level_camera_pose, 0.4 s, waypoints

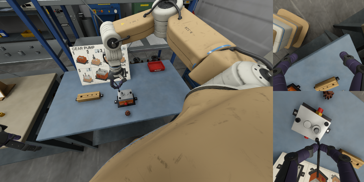R -116 446 381, -6 100 3, -79 -3 -62, 0, tips 0 -7 145, 0 8 146. L -430 407 58, 1 100 2, -95 0 32, 97, tips 0 57 146, 0 -56 146. Base. Head -41 52. Camera 598, 0 79 61, 100 0 0
R471611345494600503421497438000t500500500i500500500 L393602264501600502405500532097t500500500i500500500 B500500500 E500500

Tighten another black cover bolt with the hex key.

R470611348493600503403494476000t500523486i500463474 L392602264501600502405500532097
